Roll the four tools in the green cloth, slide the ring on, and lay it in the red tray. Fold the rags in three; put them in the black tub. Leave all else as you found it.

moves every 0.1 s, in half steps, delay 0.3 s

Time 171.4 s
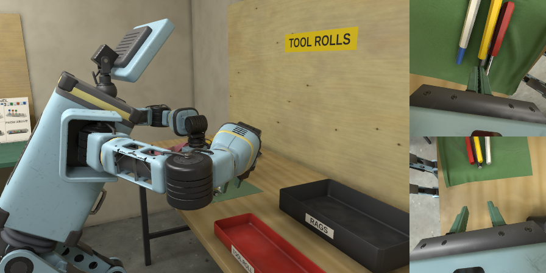C514 R516610497481588543585493552044e490566406 L488624562500600501415500447003e444573624

hold
hold
L502502500
L502504500
L502506500
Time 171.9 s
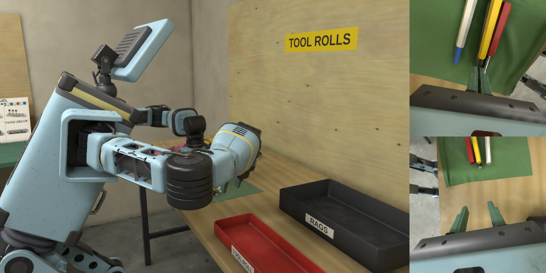C514 R516610497481588543585493552044e490566406 L487624561500600501415500447003e445573624

L502506502500498500500
hold
hold
L500500500
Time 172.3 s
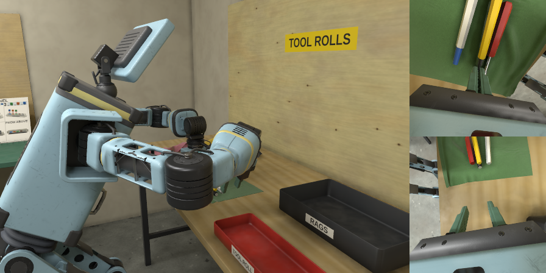C514 R516610497481588543585493552044e490566406 L488625561500600501416500446003e445574624

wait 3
L500502500
L500504500
hold
L500502500
L500502500
L500504500
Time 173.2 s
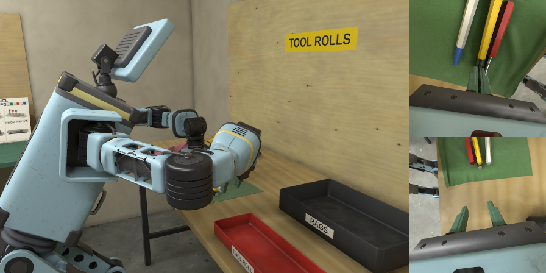C514 R516610497481588543585493552044e490566406 L488626561500600501416500446003e444574624

hold
L500500500
hold
hold
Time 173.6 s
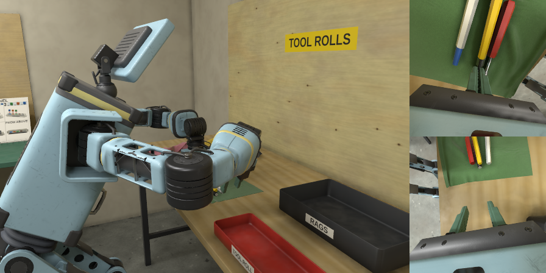C514 R516610497481588543585493552044e490566406 L488626561500600501416500446003e444574624

hold
hold
hold
L500500500500500500511
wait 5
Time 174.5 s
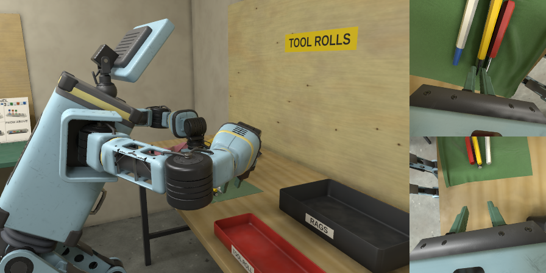C514 R516610497481588543585493552044e490566406 L488626561500600501416500446014e444574624

L500494500
L500486500
L500478500
L500474500
L500476500498500500500
L502484502498502500503
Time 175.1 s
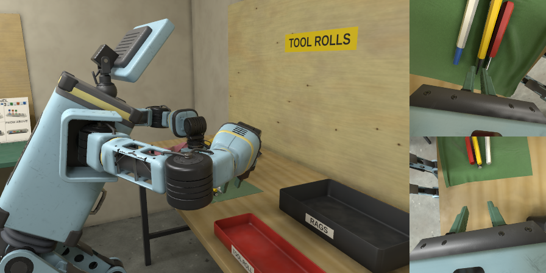C514 R516610497481588543585493552044e490566406 L488624561500600501416500446014e445573624

L507492506
L513498507500504500503
L521500508500508500500
L530500512500512500503
